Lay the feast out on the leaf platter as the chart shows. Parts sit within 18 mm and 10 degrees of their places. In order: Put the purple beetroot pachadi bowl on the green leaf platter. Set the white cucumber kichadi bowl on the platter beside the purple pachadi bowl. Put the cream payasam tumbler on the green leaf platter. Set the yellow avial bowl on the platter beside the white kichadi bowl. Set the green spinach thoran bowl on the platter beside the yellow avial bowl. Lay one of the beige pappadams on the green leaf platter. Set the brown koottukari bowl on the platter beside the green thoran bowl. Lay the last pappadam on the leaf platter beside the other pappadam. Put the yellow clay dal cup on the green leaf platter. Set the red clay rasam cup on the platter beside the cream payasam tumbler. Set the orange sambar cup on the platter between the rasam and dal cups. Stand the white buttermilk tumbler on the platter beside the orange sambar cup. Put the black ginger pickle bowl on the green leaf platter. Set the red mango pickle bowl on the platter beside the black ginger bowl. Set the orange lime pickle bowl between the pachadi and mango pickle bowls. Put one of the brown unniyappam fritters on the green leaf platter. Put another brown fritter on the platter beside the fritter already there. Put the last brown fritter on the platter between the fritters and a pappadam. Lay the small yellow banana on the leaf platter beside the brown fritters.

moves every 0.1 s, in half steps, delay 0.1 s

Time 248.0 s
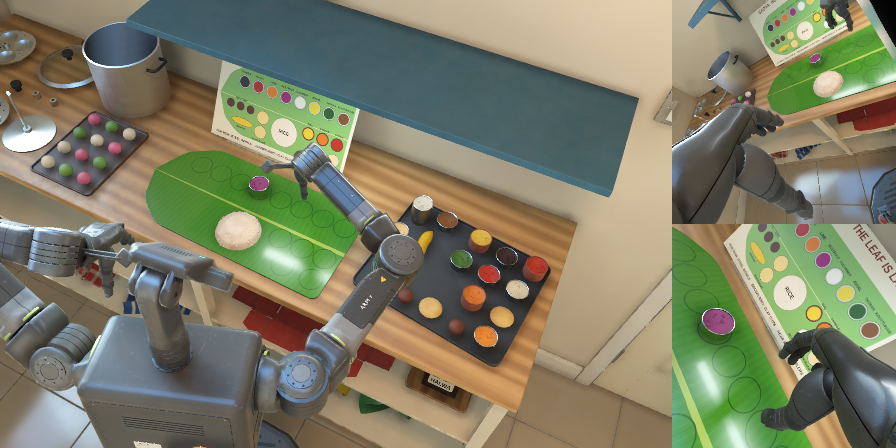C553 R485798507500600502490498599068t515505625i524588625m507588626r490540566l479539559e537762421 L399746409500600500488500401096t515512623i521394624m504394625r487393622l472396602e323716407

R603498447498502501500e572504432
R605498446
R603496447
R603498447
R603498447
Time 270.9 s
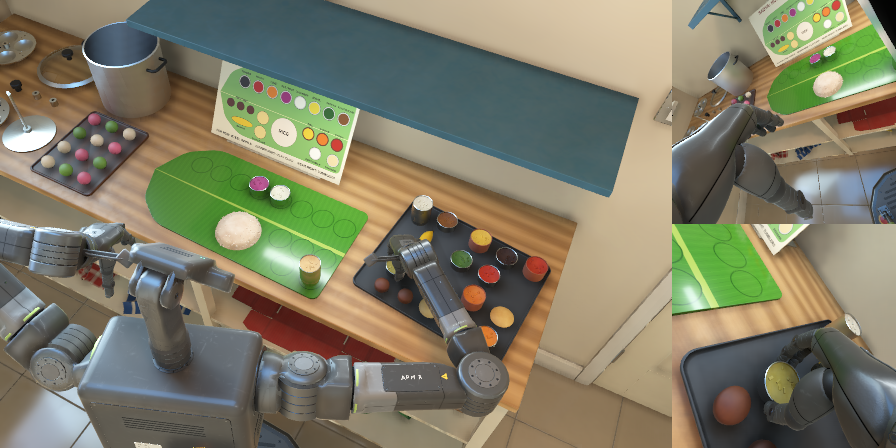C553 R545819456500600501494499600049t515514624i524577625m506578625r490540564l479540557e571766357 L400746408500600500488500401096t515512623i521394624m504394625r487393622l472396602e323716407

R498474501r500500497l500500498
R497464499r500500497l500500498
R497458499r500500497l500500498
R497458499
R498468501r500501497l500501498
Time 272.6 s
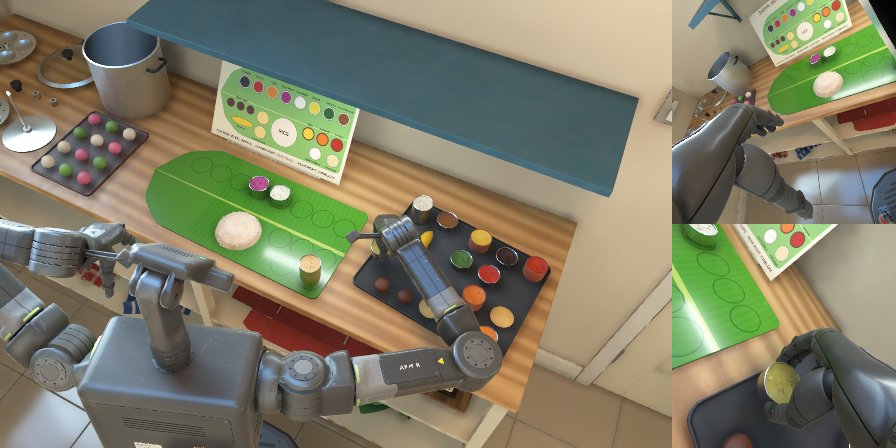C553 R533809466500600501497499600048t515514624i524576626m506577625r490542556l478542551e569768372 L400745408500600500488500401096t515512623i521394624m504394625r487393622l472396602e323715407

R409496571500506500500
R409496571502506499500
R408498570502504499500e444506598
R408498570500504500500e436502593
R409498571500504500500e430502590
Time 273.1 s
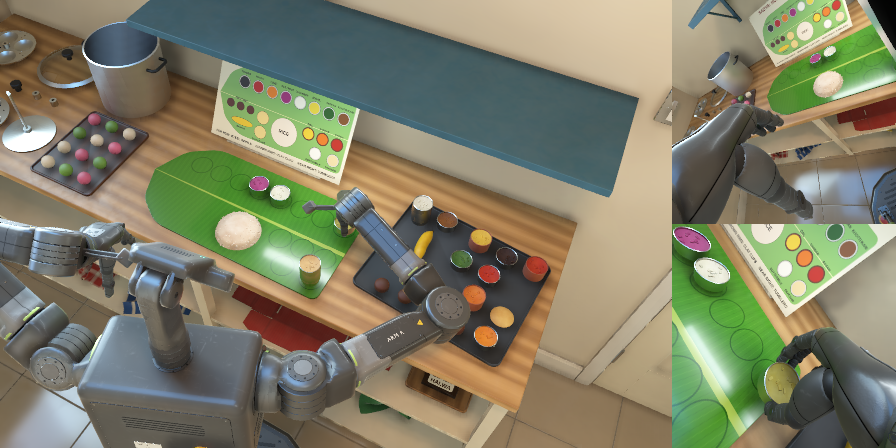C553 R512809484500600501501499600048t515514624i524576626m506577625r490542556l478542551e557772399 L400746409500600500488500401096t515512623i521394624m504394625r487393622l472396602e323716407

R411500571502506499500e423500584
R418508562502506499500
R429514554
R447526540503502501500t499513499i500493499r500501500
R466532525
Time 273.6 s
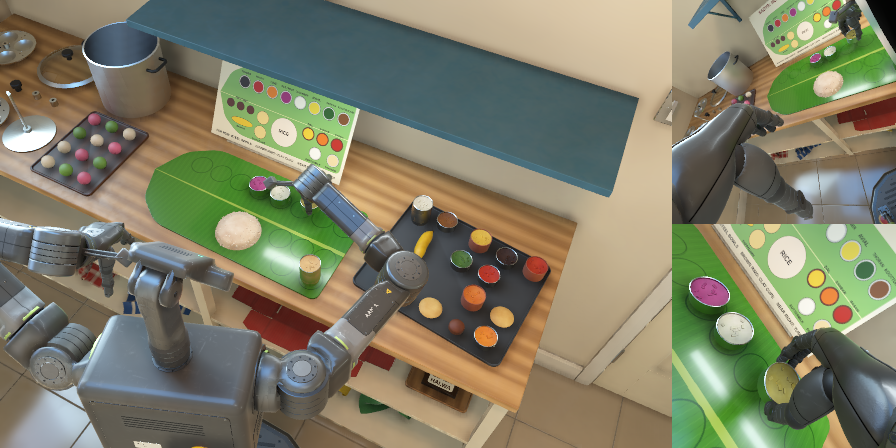C553 R488811503501600501506499600048t515514624i524576626m506577625r490542556l478542551e539773419 L399746409500600500488500401096t515512623i521394624m504394625r487393622l472396602e323715407

R483530511
R495522503i499494499
R500514500500500500500t501506499i499497499m500497499
Rt501500500i500501500m500501500
R501500497t500499500
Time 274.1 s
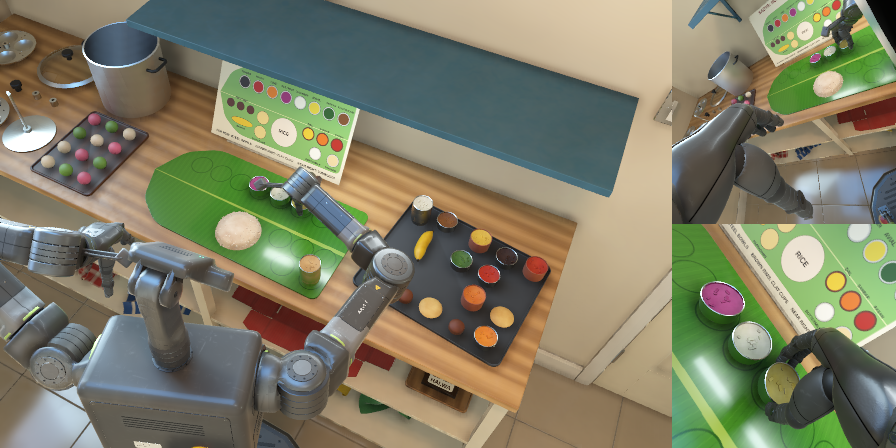C553 R483818507500600501506499600048t513513625i524576625m506578625r490543556l478542551e534777422 L399746408500600500488500401096t515512623i521394624m504394625r487393622l472396602e323715407

Rt500499500i500502500m500502500
Rt500498500i500502500m500502500
Rt500497500i500504500m500503500
Rt501493500i500510500m500508500r500500503l500499501
Rt501495500m500507500r500499504l501498505
Rt501497500r500497505l500498504
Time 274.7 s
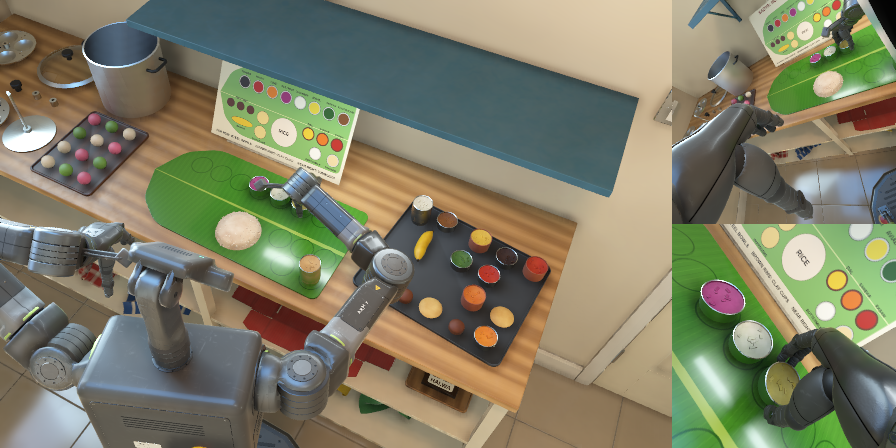C553 R483818507500600501506499600058t514509625i524582626m506582625r490543556l478542551e534777422 L399746409500600500488500401096t515512623i521394624m504394625r487393622l472396602e323715407

R504498498r500498506l501498504
Rr500500504l501499505
Rr500501503
Rr500500502
hold
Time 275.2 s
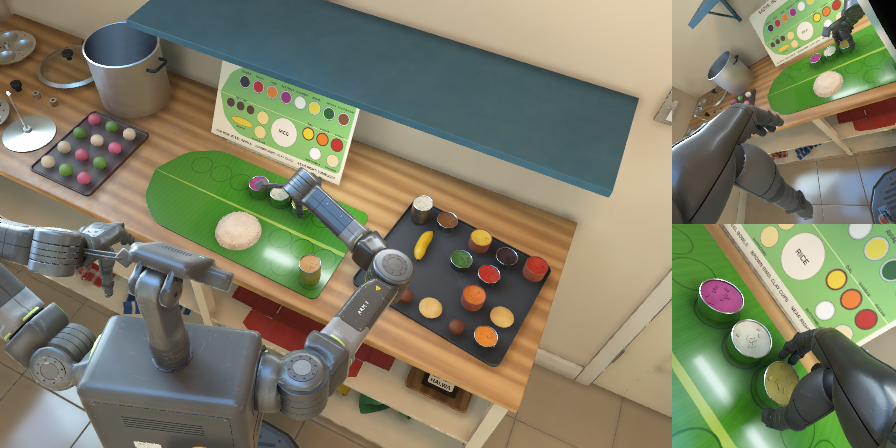C553 R484818507500600501506499600067t515506624i524588625m506587625r490541564l479539558e534777422 L399746409500600500488500401096t515512623i521394624m504394625r487393622l472396602e323715407

R499494498r500499501
R501486497
R503476496r500500501
R512462493
R526452486m500501500
R551446477500498500500
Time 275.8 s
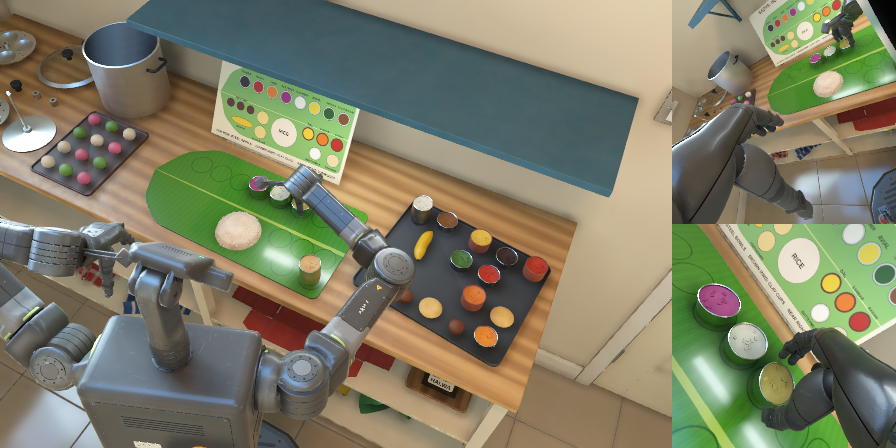C553 R484815507500600501506499600067t515506624i524588625m506587625r490540566l479539559e535775422 L399746409500600500488500401096t515512623i521394624m504394625r487393622l472396602e323715407

R575450467500496500500e557474458
R594460459500494500500e569478443
R603472454500494500500e570488435
R607486454498494501500e566496428
R607494454500494500500
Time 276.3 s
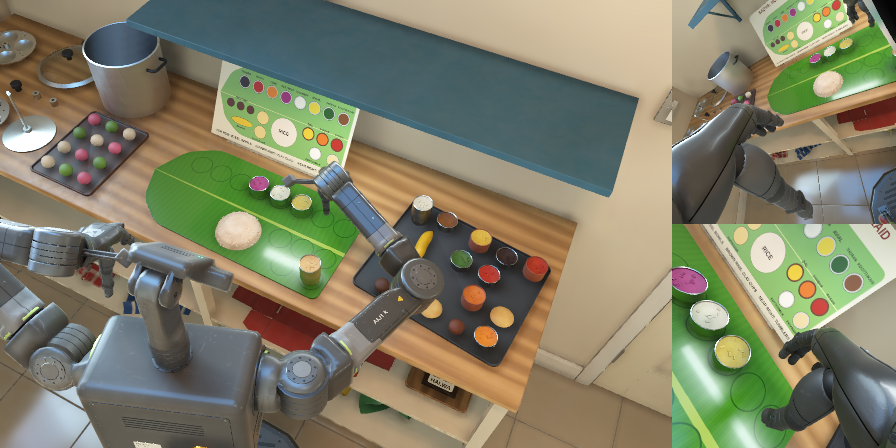C553 R504804498501600501503499600067t515506624i524588625m506588625r490540566l479539559e549770410 L399746408500600500488500401096t515512623i521394624m504394625r487393622l472396602e323715407

R607498454500494500500
R604500453500494500500
R604496453500494500500
R604498453500494500500
R605496455498494501500
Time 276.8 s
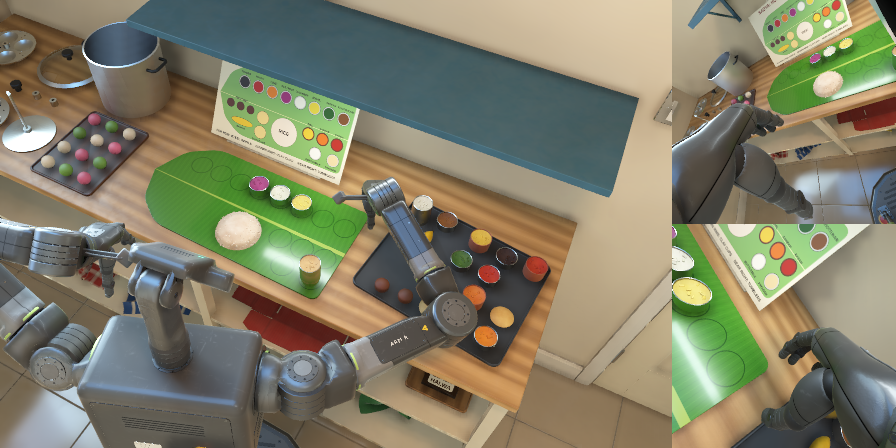C553 R531803486500600502497498600067t515506624i524588625m506588625r490540566l479539559e562770390 L400746408500600500488500401096t515512623i521394624m504394625r487393622l472396602e323715407

R607498454498494501500
R605496455500494500500
R604500453500494500500
R603500454500494500500
R603502454500494500500
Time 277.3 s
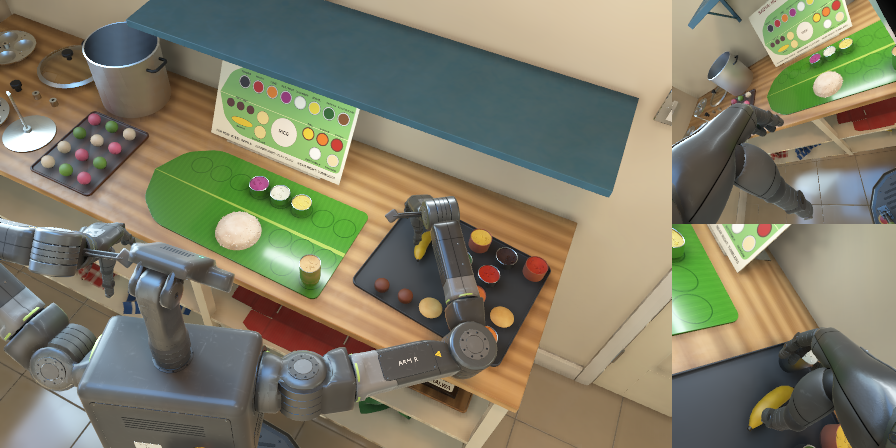C553 R559803474500600501492499600067t515506624i524588625m506588625r490540566l479539559e568768373 L400746408500600500488500401096t515512623i521394624m504394625r487393622l472396602e323715407

R599504456499494498500
R594510459499494498500
R575512467e503492480
R555510475502498499500
R533506485
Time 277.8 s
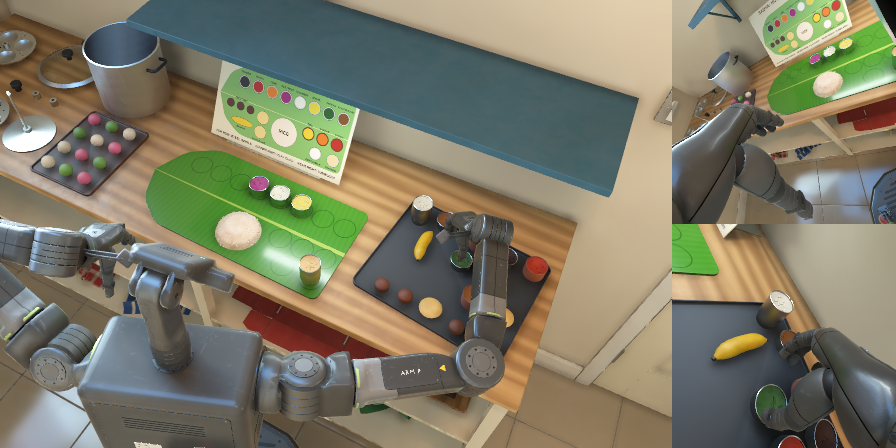C553 R583806463499600501487499599067t515506624i524588625m506588625r490540566l479539559e570767365 L400746408500600500488500401096t515512623i521394624m504394625r487393622l472396602e323715407

R514506492499498498500
hold
hold
R497498499500500500500
hold
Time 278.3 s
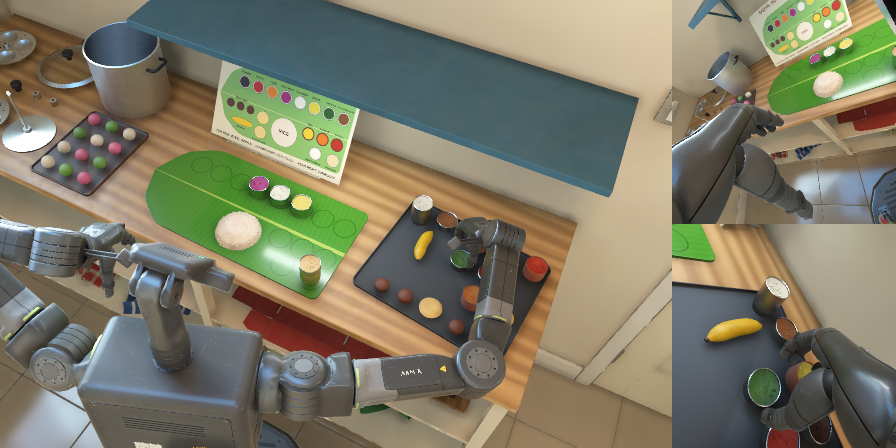C553 R588807461500600501486499599067t515506624i524588625m506588625r490540566l479539559e570767364 L400746408500600500488500401096t515512623i521394624m504394625r487393622l472396602e323715407

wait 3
R496496502
R495496503
hold
R497498499
hold
hold
R497502499
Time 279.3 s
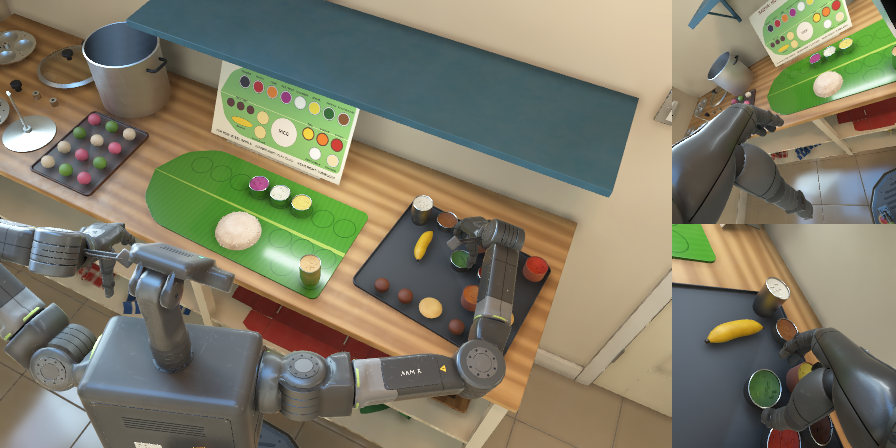C553 R588807462500600501486499599067t515506624i524588625m506588625r490540566l479539559e570767364 L400746408500600500488500401096t515512623i521394624m504394625r487393622l472396602e323715407

R497508499
R499518498
R499528498
R498534496
R497534499m500499500
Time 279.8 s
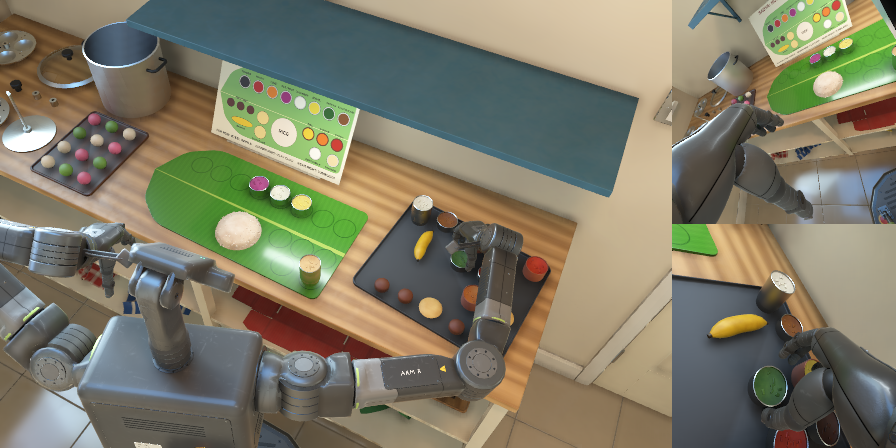C553 R588812461500600501486499599067t515506624i524588625m506588625r490540566l479539559e570768364 L400746408500600500488500401096t515512623i521394624m504394625r487393622l472396602e323715407

R497530499t500506500i500494500m500494500
R497522499t500511500i500488500m500488500
R499512498t500511500i500488500m500488500
Rt501500500i499500500m500499500
Rt501504500i499500500m500500499r500500499
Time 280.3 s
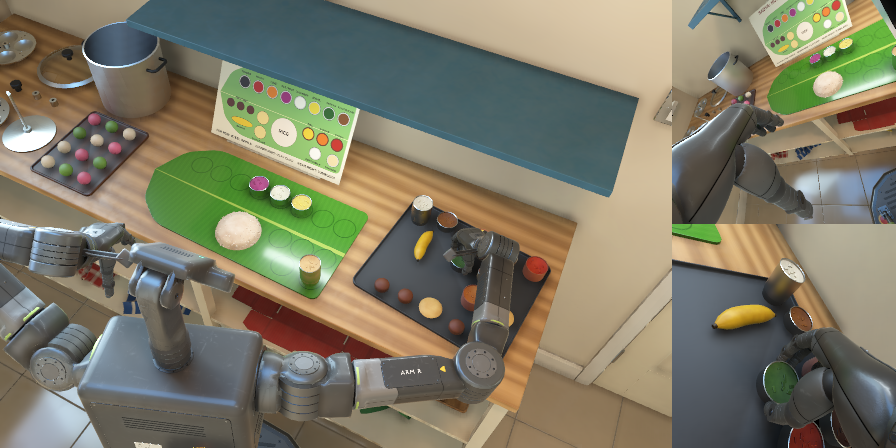C553 R587818461500600501486499599050t515513625i524578626m506579625r490540566l479539559e570769364 L400746408500600500488500401096t515512623i521394624m504394625r487393622l472396602e323715407

Rt501509499i499498500m500498499r500500497l500500498
Rt501514498i500493499m500494499l501500497
Rm500494499r500500497
R497492499t500512498i500492499m500492499r500500497l501501497
R497486499i499492499r500500497
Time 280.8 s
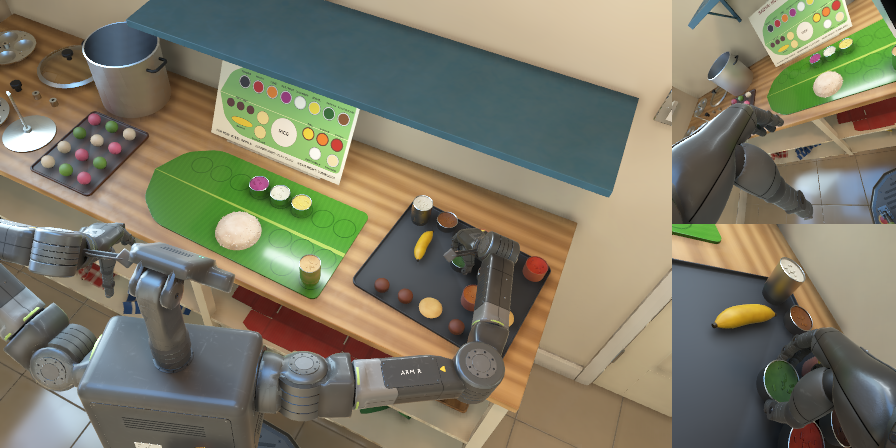C553 R588819461500600501486499599048t516516624i524579625m506579625r490540563l479539557e570769364 L400746408500600500488500401096t515512623i521394624m504394625r487393622l472396602e323715407

R498474501r500500497l500500498
R498464501r500500497l500500498
R498456501
R497458499t501513498r500501497l500501498
R497468499
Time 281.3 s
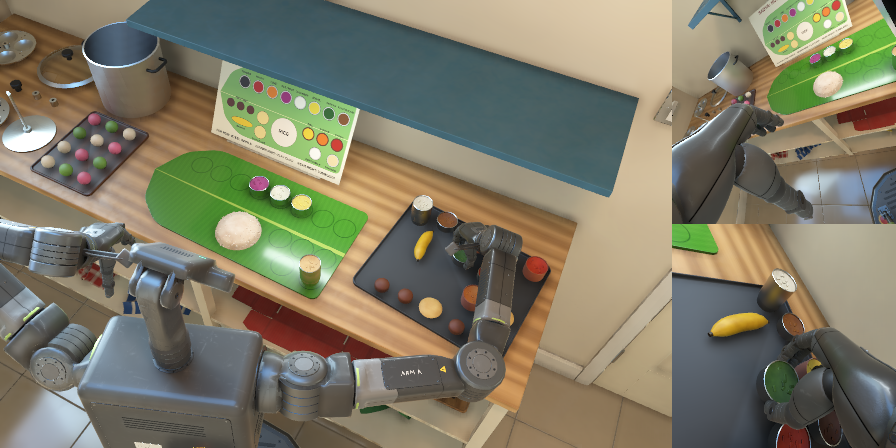C553 R588813461500600501486499599048t515515624i524578625m506578625r490540559l479540553e570768364 L400746408500600500488500401096t515512623i521394624m504394625r487393622l472396602e323715407

hold
Rr499501499l500501499
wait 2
R496494500r500502499l500501499
R490488503
R473484510500502500500
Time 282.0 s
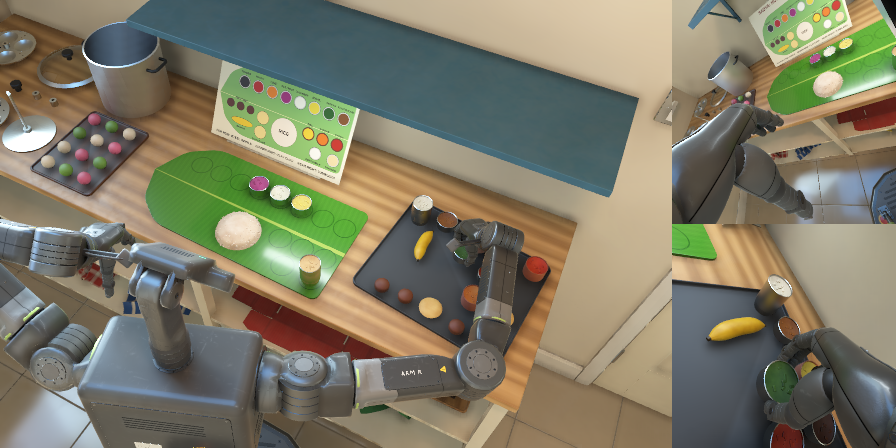C553 R587809461500600501486499599048t515515624i524578625m506578625r490542556l478541551e570767364 L400746408500600500488500401096t515512623i521394624m504394625r487393622l472396602e323715407

R453480518500504500500
R428484527500504500500
R410488535500506500500
R398494539500506500500e496500527
R397496541500506500500
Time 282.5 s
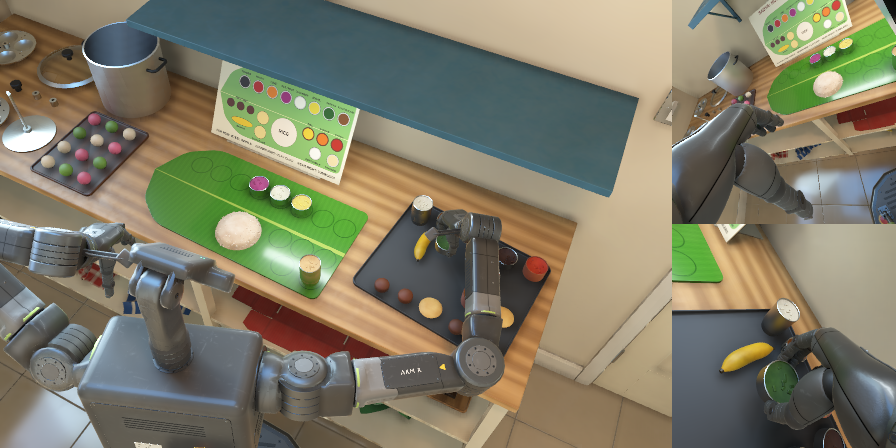C553 R574806467500600501489499599048t515515624i524578625m506578625r490543556l478542551e570768367 L400746408500600500488500401096t515512623i521394624m504394625r487393622l472396602e323715407

R397496541500506500500
R395498541500508500500
R395498541500508500500
R396498540500506500500
R395496541501506502500e476504565
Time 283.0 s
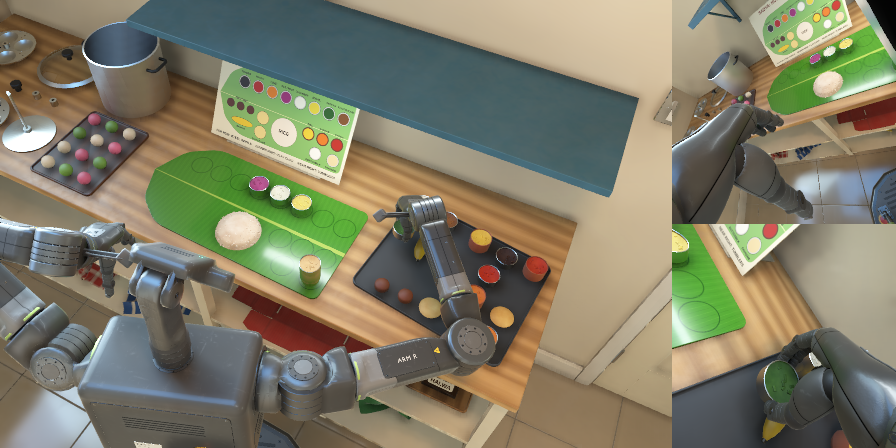C553 R548806478500600501495499600048t515515624i524578625m506578625r490543556l478542551e567769378 L400746408500600500488500401096t515512623i521394624m504394625r487393622l472396602e323716407

R395496541500506500500e471502568
R395496541502506499500e465504571
R395498541500508500500e458506575
R396504540500508500500e454508575
R400512538500506500500e449510570
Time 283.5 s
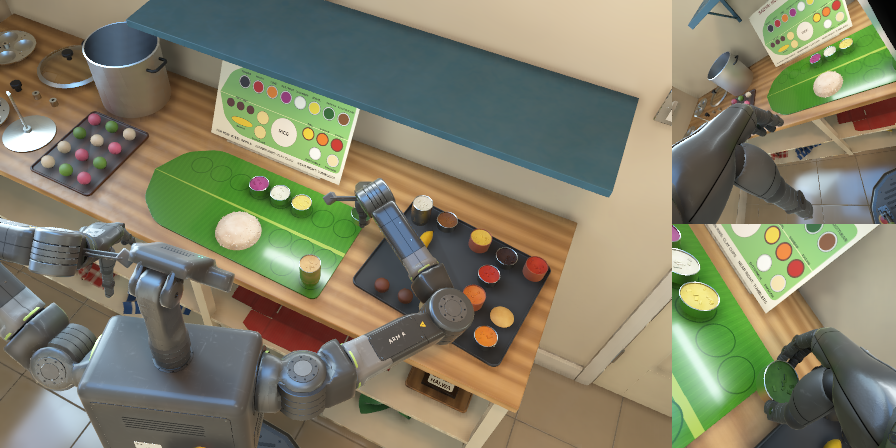C553 R521806489500600501501499600048t515515624i524578625m506578625r490543556l478542551e559771396 L400746408500600500488500401096t515512623i521394624m504394625r487393622l472396602e323715407

R409524533500506500500e449514561
R427530528e456516549
R447536519502504499500e468518533
R468536513
R486530503
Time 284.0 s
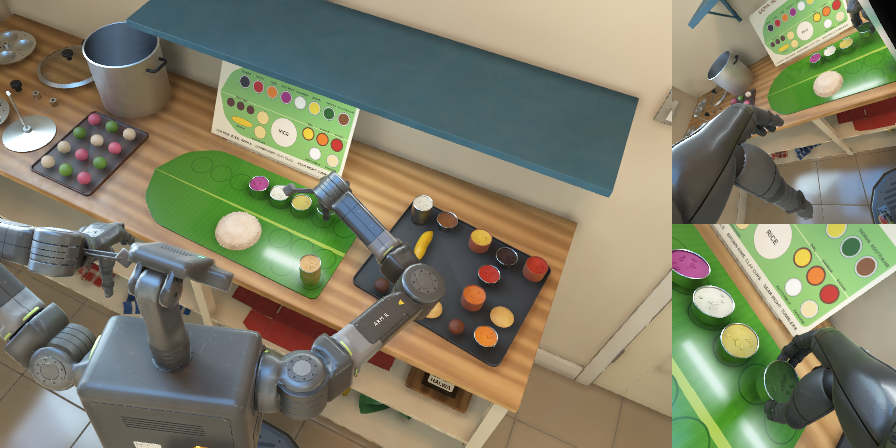C553 R500813498500600501506499600048t515515624i524578625m506578625r490543556l478542551e547774411 L399746409500600500488500401096t515512623i521394624m504394625r487393622l472396602e323716407

R495522498
R499512498t500506500i500497500m500497500
R500506500t500499500i500501500m500501500
hold
R501498497t500499500i500502500m500502500
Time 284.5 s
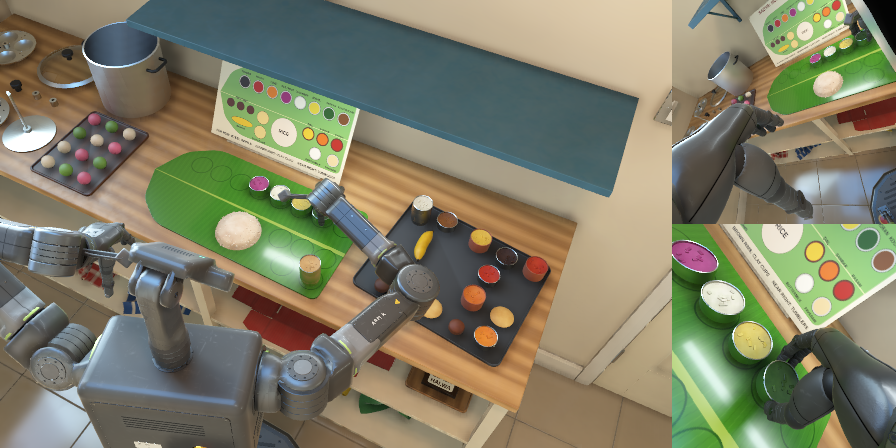C553 R498818499501600501506499600050t515514624i524578625m506578625r490543556l478542551e546777412 L399746408500600500488500401096t515512623i521394624m504394625r487393622l472396602e323716407

Rt500498500i500502500m500502500
Rt500497500i500503500m500503500
Rt500493500i500507500m500507500r500500503l500499501
Rr500498506l501498505
Rt500496500r500498504l500498504
R501498497r500498506l501498506
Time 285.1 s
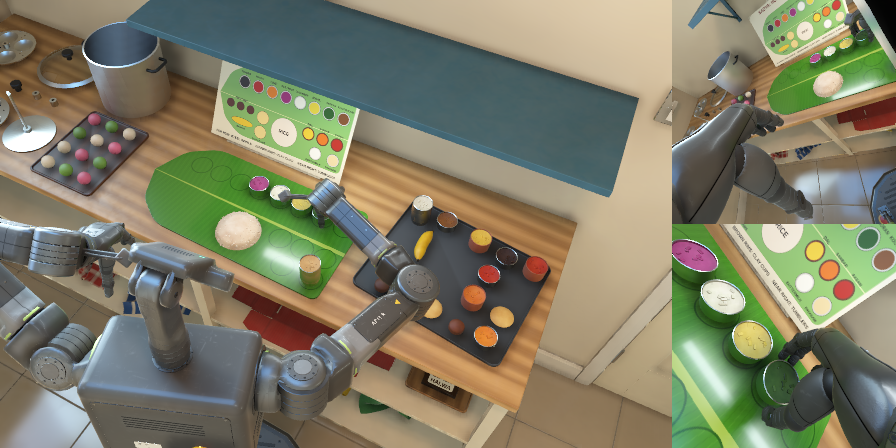C553 R498818499501600501506499600065t515507624i524586625m506586625r490542560l478540553e546777412 L399746409500600500488500401096t515512623i521394624m504394625r487393622l472396602e323716407

hold
Rr500499505l501500504
Rr500500502l500500502
hold
R501494497r500500501
R501488497
